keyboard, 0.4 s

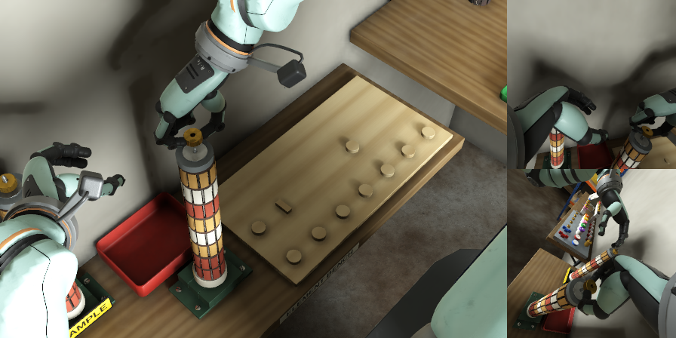R -82 612 520, 0 100 0, -90 0 -43, 8, tips 14 24 90, 15 52 92, 6 38 52. L -175 568 446, 51 57 64, 78 1 -63, 40, tips 13 -13 104, 18 -65 105, 4 -66 105. Base. Camera 949, -1 79 62, 100 2 0

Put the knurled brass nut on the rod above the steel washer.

R> f2 x8
